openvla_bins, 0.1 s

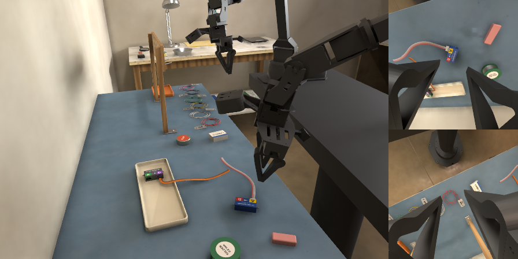R 106 -191 890, 18 94 30, 4 30 -95, 37. L 129 76 536, -16 86 49, -24 44 -86, 44. Camera 418, -4 -89 -45

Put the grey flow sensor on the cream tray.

128 128 128 128 128 128 143 131 123 124 128 128 128 171
